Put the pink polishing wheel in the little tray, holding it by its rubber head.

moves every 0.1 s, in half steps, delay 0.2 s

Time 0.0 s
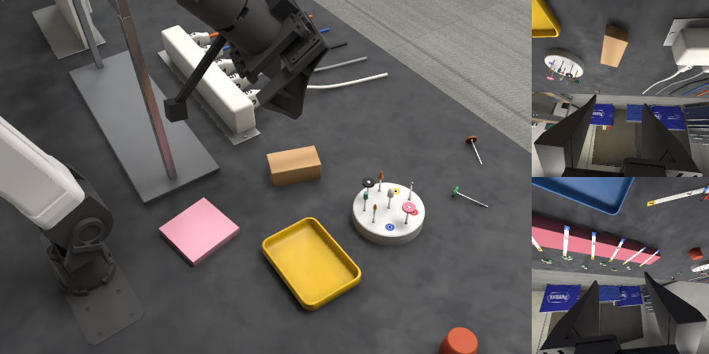C546 R579607250524582552410498544075 L501608388554582520465500594075

hold
L513490494503500497500
L535478485505498491460
L557472465506502489460
L580474437506506489474
L596472419505510487500
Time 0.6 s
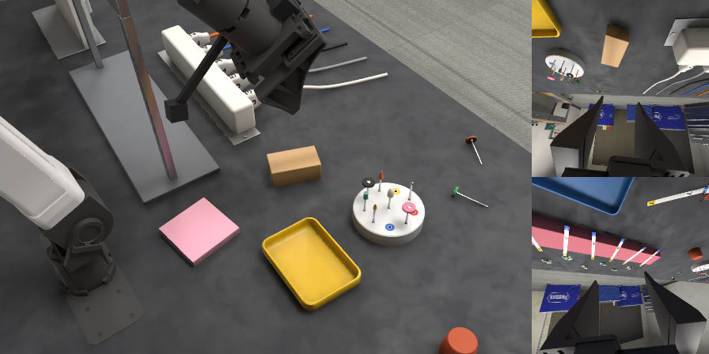C546 R579607250524582552410498544075 L502608385555581519467501594035

L606470408505512487500
L609472405505514487500
L610476402505514487500
L606484407504514485500
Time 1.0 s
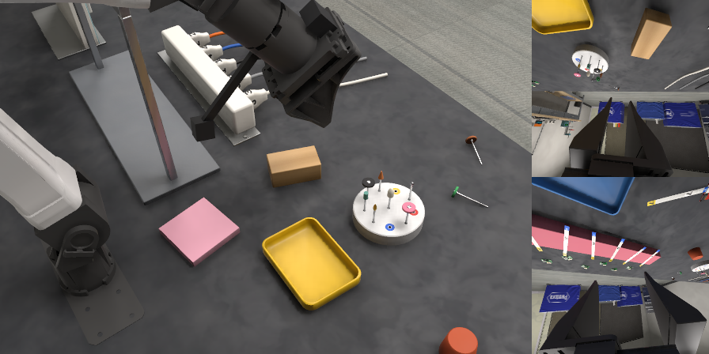C546 R579607250524582552410498544075 L514606371559579513477501597028

L598496414504512485500
L581516430504512489500
L560540448502510495500
L541548465502508499500
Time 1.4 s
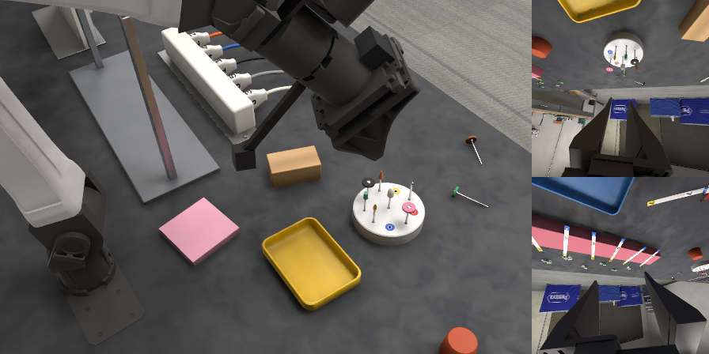C546 R579607250524582552410498544075 L526606357563577507488500599028

L526546476500510500500
L514538483
L505532487499506503500
L502522490
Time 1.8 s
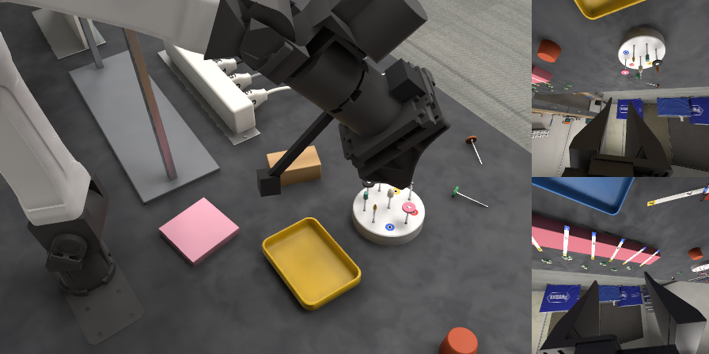C546 R579607250524582552410498544075 L530611352564577505492500600028

hold
hold
L507526501500502500500
L514540513501496497500
L518560523500494496500
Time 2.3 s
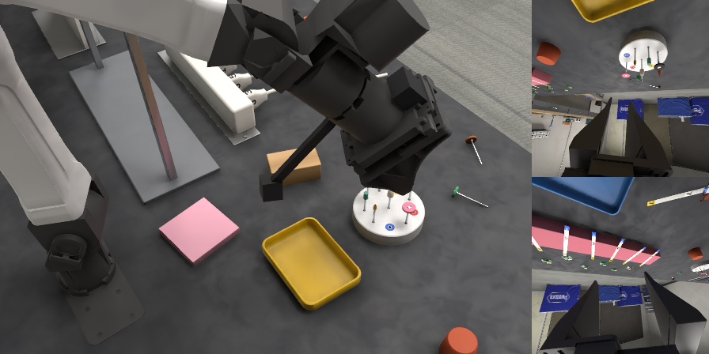C546 R579607250524582552410498544075 L531612352564577504493500600028

L517576525499492498500
L517582525500494500500
L520576522
L521564513500498500500
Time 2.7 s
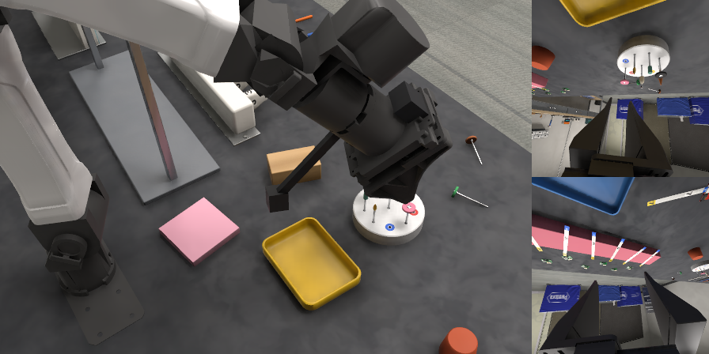C546 R579607250524582552410498544075 L532620354563577506490500600028

L520556507
L515546504500500500500
L508538503
L502530504499500503500
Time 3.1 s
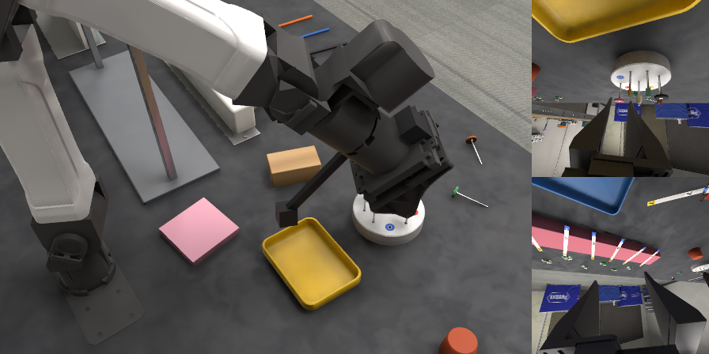C546 R579607250524582552410498544075 L535628355563577506489500599028

hold
hold
hold
L497514503499500503497
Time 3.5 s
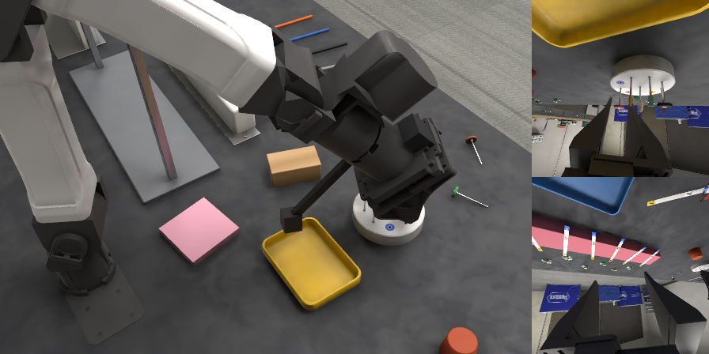C546 R579607250524582552410498544075 L535629355563577506489500599028

L499506503500500500496
L500498500
L500496500499500498497
hold
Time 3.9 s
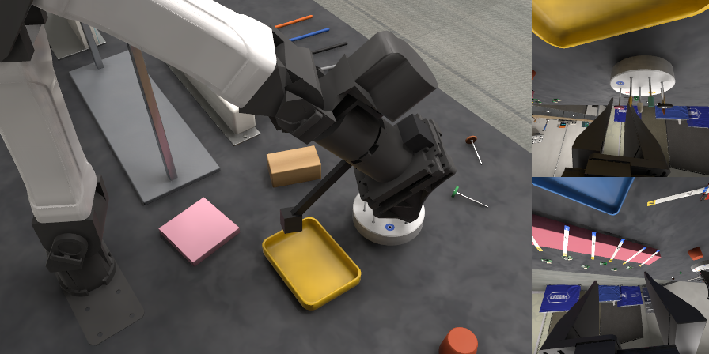C546 R579607250524582552410498544075 L535629355563577506489500599024

L500496500499500498497
hold
L500496500499500498497
hold
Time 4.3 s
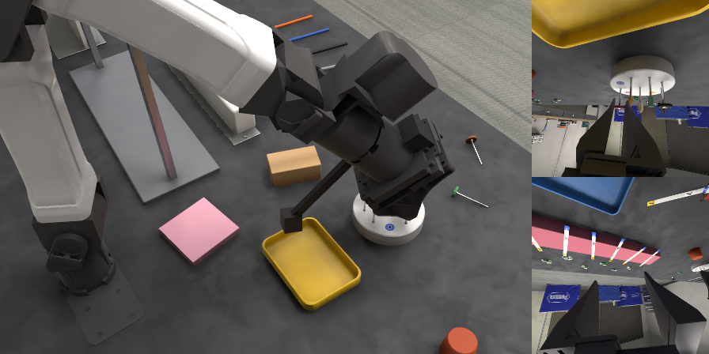C546 R579607250524582552410498544075 L535629355563577506489500599018

hold
hold
L498490501501500497500
L496482500500500496500
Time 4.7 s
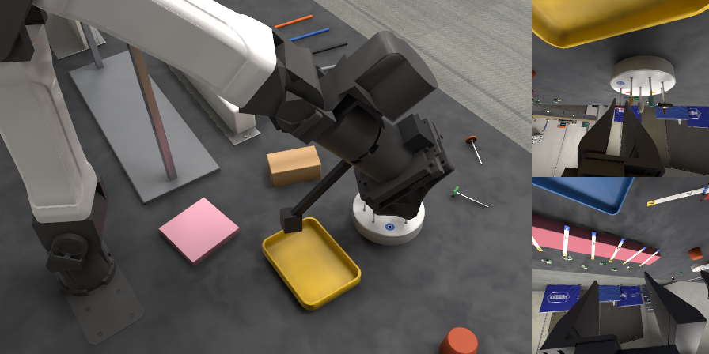C546 R579607250524582552410498544075 L535629355563577506489500599015

L498468501501500493500
L501454502
L501444502
L502442504
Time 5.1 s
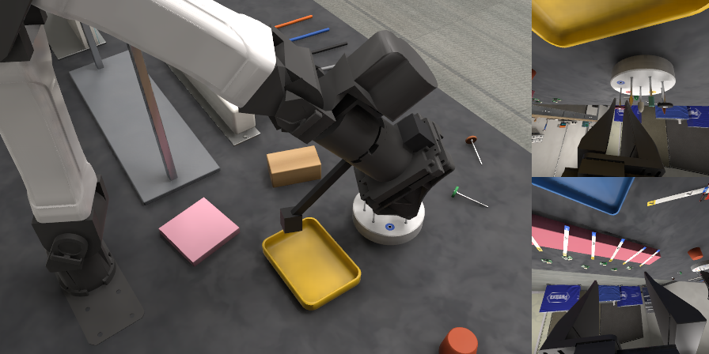C546 R579607250524582552410498544075 L535628355564577506490500599015

L506442504500500496500
L511444504
L508452503501500493500
L505462502
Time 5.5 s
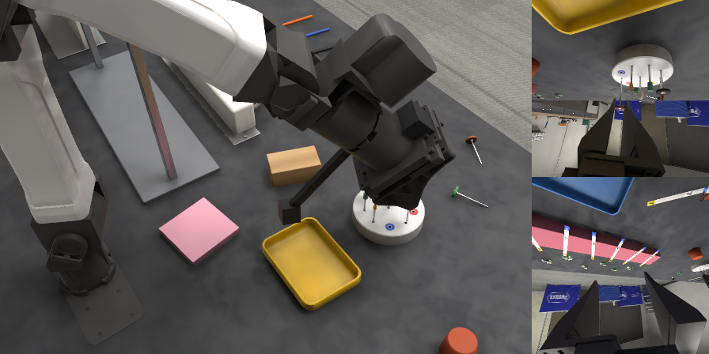C546 R579607250524582552410498544075 L535623355564576506489500599015

hold
hold
L487462499499510503500
L470448496498520510500
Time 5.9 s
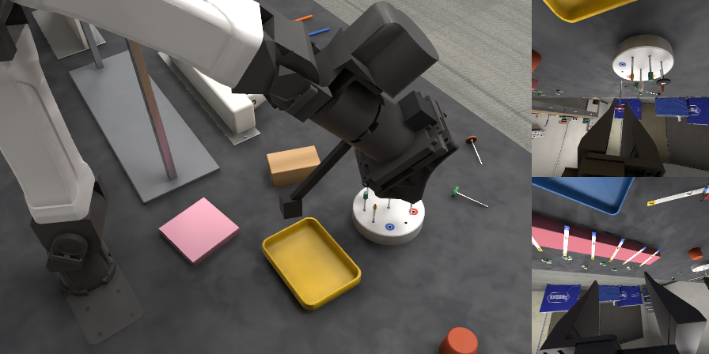C546 R579607250524582552410498544075 L535621355565576507489500599015

L442426481498530520500
L417410468498538527500
L395416458499540533500
L375442453500538539500
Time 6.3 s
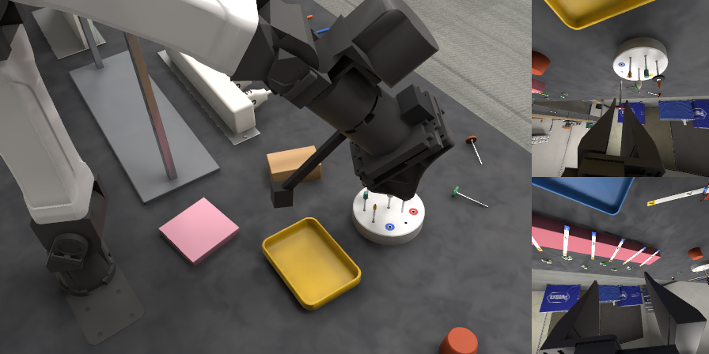C546 R579607250524582552410498544075 L530614354560580501499500600015

L358482459503536549500
L348518461507534556500
L358538468510534554500
L376548471510532548500
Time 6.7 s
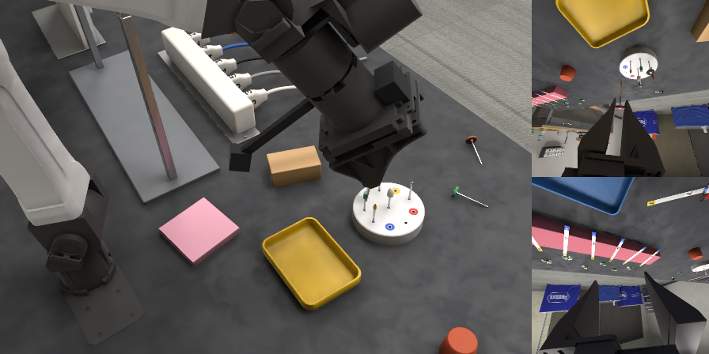C546 R579607250524582552410498544075 L517609350547588495511499599015

L402568475510530539500
L429580481509526531500
L454572489509522520500
L472560495506516515500
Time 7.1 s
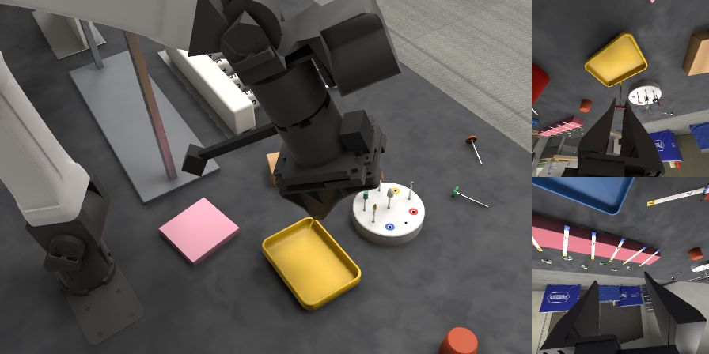C546 R579607250524582552410498544075 L503617346528596493525500597015

L489542500
hold
hold
hold
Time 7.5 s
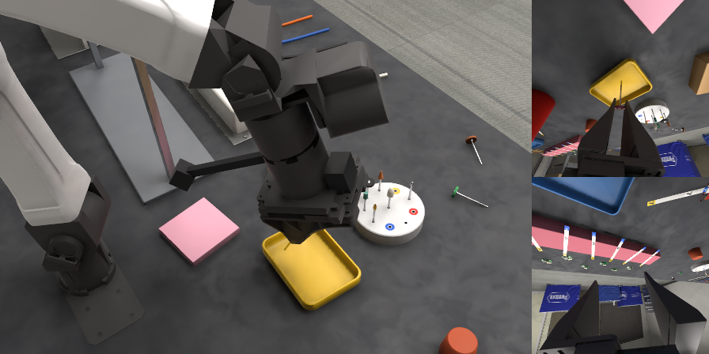C546 R579607250524582552410498544075 L499623345522597493529500596015

L502524506502500499500
L504536509501496497500
L506550504499498498500
L514554498500502500500
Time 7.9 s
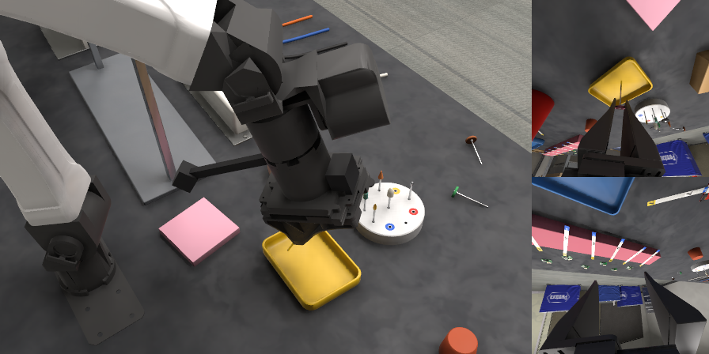C546 R579607250524582552410498544075 L500624345523597493529500596015

L535548491500504496500
L552540489
L537540490500504496500
L514544492501504502500
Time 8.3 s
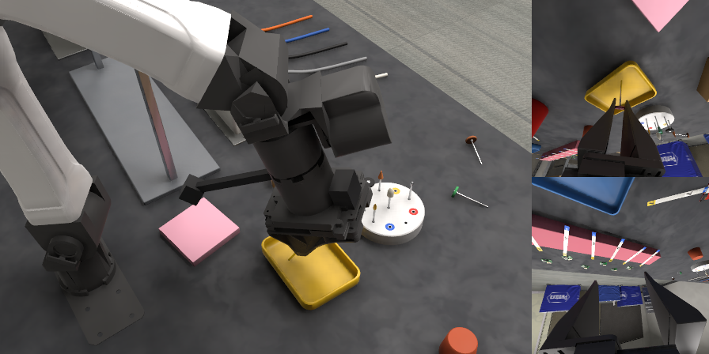C546 R579607250524582552410498544075 L502630344524597492530500596016

L501538493502504504500
L495534493500504504500
hold
hold
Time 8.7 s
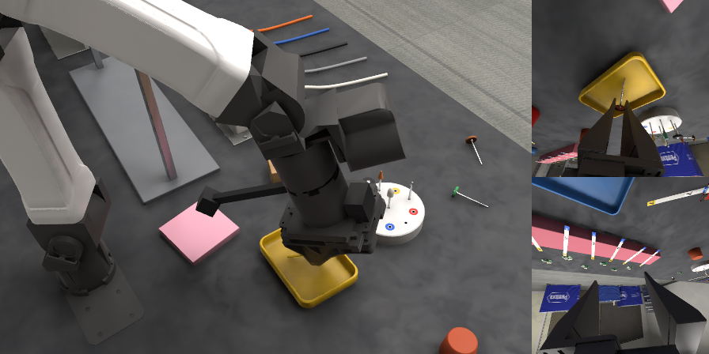C546 R579607250524582552410498544075 L505634344524597492531500595015

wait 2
L497504499501502502511
L501494502499500498500
L503470501498502496500
L499446498494502492500
L492430497491504484500
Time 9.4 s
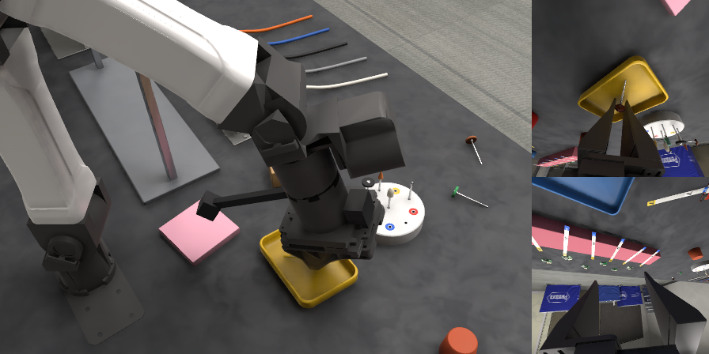C546 R579607250524582552410498544075 L504635344522597492530501595015

L489414494487504475540
L489406496484504463540
L487408499484504459527
L468418503485504465500
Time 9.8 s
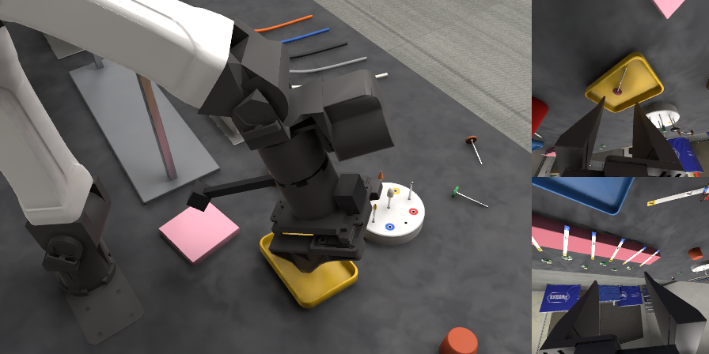C546 R579607250524582552410498544075 L504624344534593488531501595075

L456430504487504475500
L461436506492502482500
L475440507494502487500
L485458504497502493500
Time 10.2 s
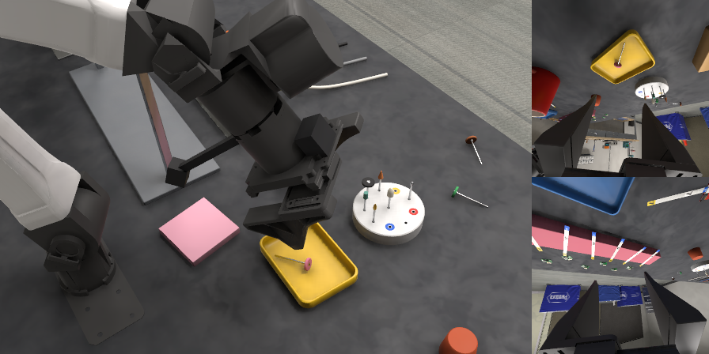C546 R579607250524582552410498544075 L502613345549586485530500595075

hold
hold
hold
hold
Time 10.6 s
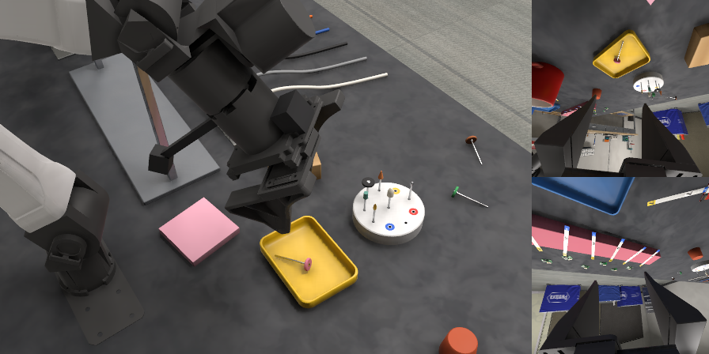C546 R579607250524582552410498544075 L500610346551585484530500595075

hold
hold
hold
hold
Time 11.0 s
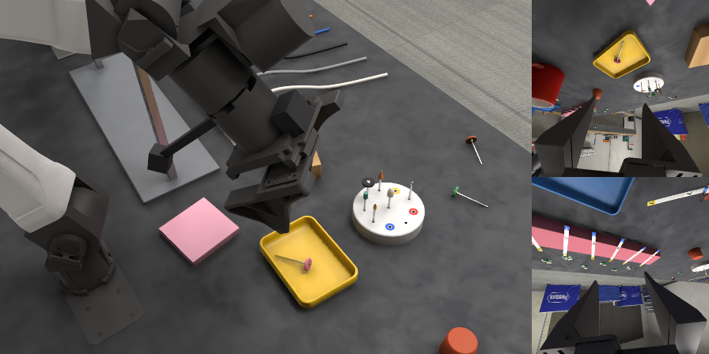C546 R579607250524582552410498544075 L499610346550585484530500595075

hold
hold
hold
hold
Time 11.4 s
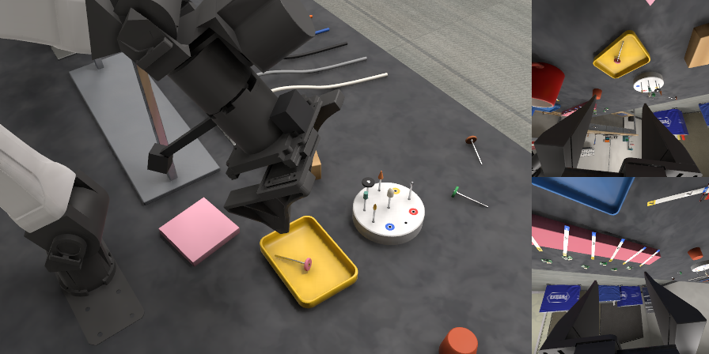C546 R579607250524582552410498544075 L499610346550585484530500595075

done
